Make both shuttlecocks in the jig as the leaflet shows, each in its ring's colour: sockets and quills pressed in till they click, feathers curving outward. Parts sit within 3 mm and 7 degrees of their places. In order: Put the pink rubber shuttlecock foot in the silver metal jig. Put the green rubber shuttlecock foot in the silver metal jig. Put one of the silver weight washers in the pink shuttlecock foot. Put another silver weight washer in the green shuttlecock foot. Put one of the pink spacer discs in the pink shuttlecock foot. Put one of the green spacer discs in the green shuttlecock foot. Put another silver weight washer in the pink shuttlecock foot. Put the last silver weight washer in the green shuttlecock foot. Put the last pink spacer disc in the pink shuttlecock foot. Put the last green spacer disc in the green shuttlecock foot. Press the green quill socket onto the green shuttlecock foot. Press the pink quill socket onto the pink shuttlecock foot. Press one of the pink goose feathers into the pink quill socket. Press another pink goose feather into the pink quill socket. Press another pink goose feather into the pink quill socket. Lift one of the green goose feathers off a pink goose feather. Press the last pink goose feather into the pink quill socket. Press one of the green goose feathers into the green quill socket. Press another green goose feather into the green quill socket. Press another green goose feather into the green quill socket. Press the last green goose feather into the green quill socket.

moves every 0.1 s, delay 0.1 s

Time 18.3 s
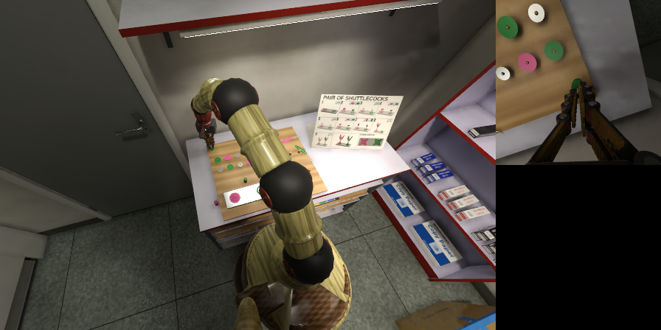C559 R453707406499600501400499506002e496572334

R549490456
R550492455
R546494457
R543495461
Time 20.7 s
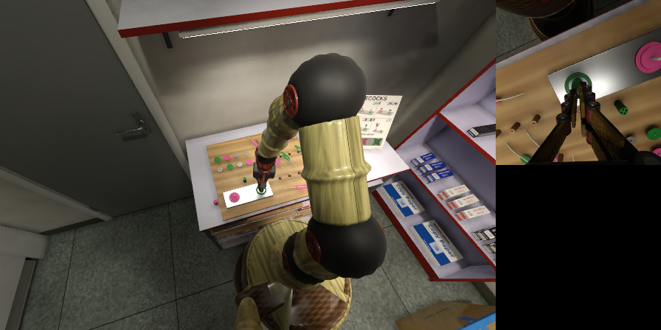C559 R517710348500600500400500506002e527546306

R501504499
R501504499
R501503499
hold
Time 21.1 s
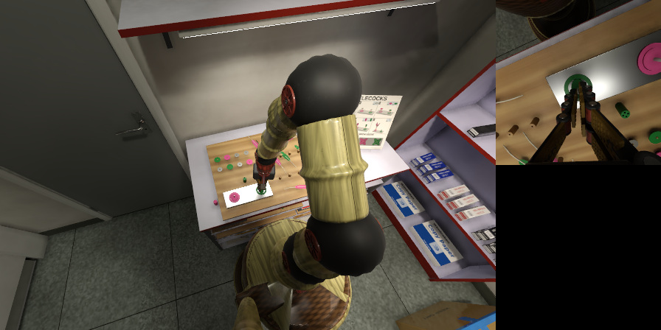C559 R517712347500600500400500505002e527547307

R501499499
hold
hold
hold
hold
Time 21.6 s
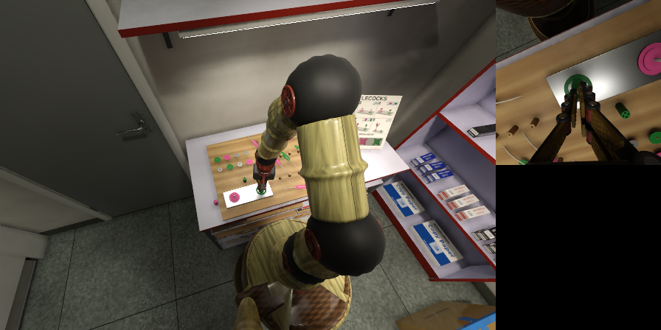C559 R517712347500600500400500506002e527547307

hold
R501499500500500500510
hold
hold
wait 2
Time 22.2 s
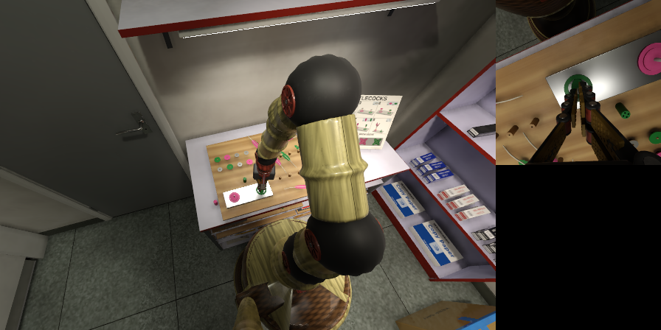C559 R517712348500600500400500506006e527547308

hold
R500497499
R500493499
R500488500500500500519
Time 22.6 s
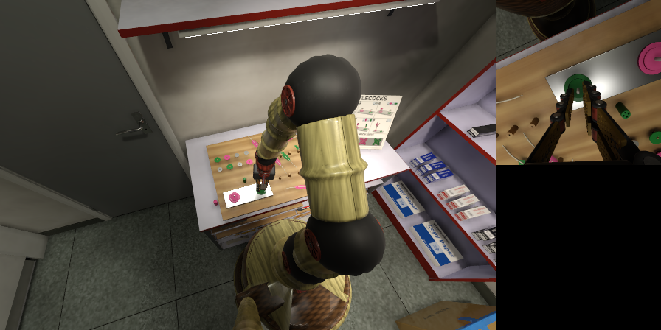C559 R517712347500600500400500506016e527546307

R495483507500499500500
R489481516500498500500
R479485529500496500500
R471491538500495501500
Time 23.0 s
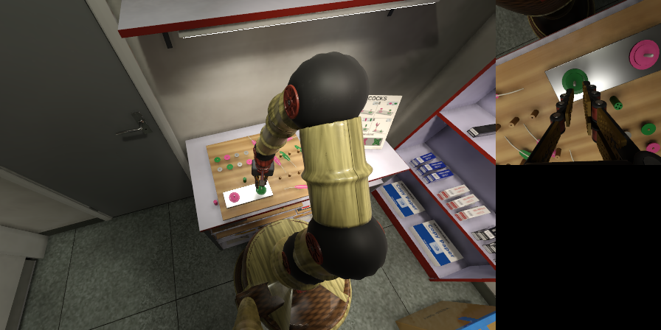C559 R513705352500600500400500504016e526544305

R468496542500494501500
R469496541500494500500
R470496540500494500500
R470497540501495501500
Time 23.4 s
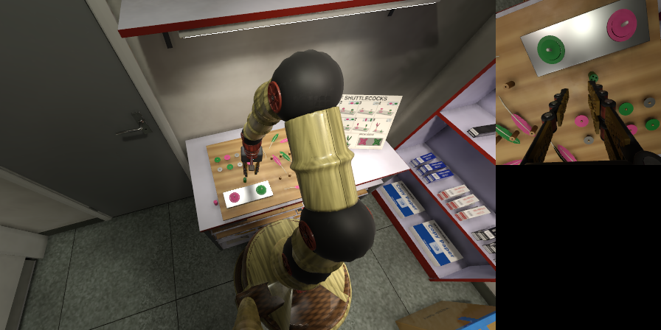C559 R501704368501600499400501495035e519549314

R474502535501495501500
R479507528501496501500
R487511518
R493512510501499501500
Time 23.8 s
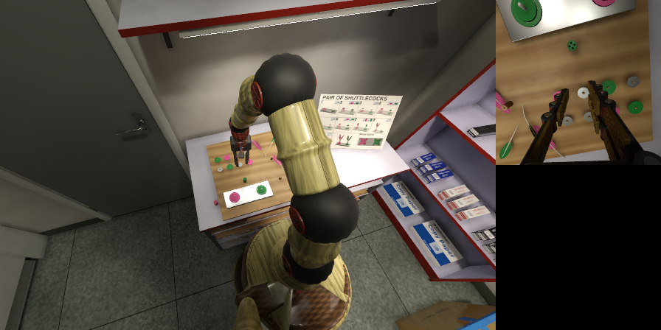C559 R490706382500600499401500489035e514555322

R498510503
R500507500
hold
hold
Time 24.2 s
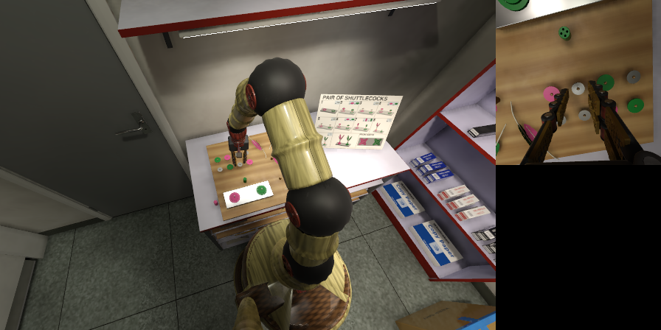C559 R489710384500600500401500489035e513558324

hold
hold
R502502500
R502506500
R501510500
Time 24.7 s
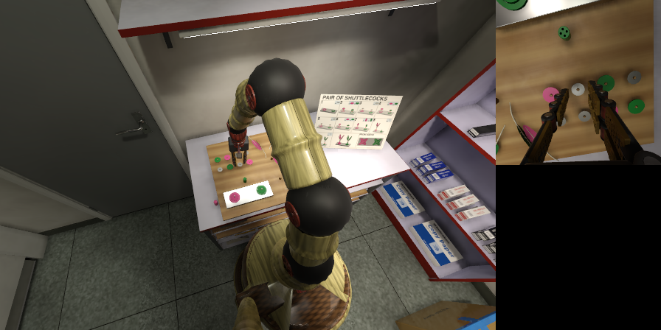C559 R489711384500600500401500489035e513558325

R501510500
R501508499
R501504499500500500483
hold
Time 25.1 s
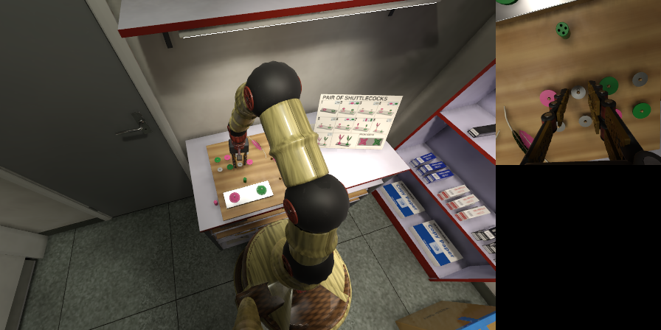C559 R489715384500600500401500489035e512561327

hold
hold
hold
hold
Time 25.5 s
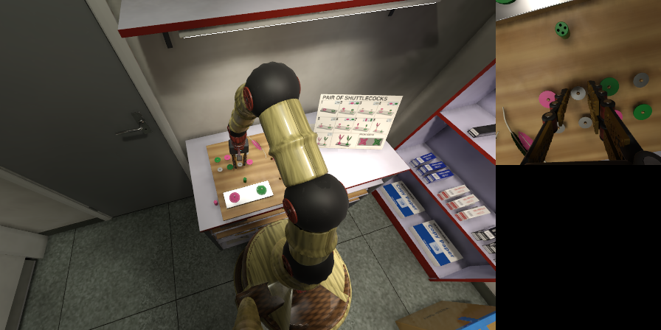C559 R489716384500600500401500489027e512561327

hold
hold
hold
R501499499500500500492
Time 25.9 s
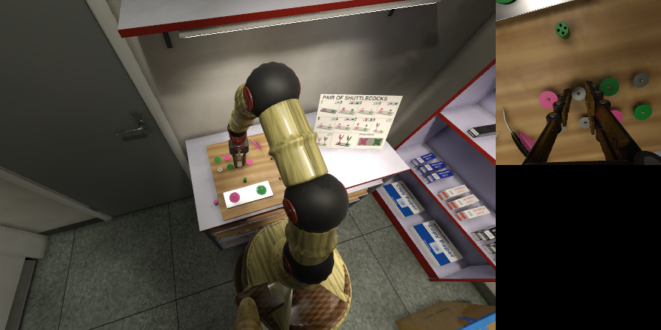C559 R489716384500600500401500489024e512561327

R501498499
R501495499
R501492499
R501489499
R501488495
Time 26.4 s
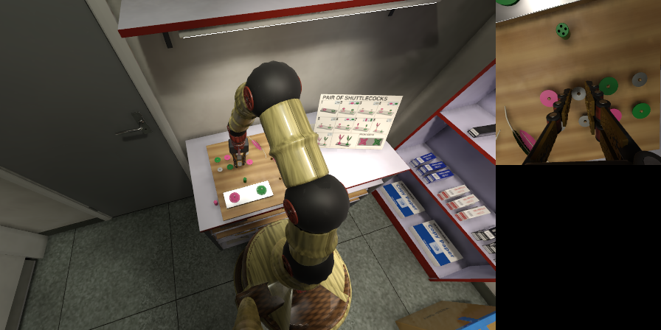C559 R489713384500600500401500489024e512559326

R500486482
R498484467
R495485451
R494487441
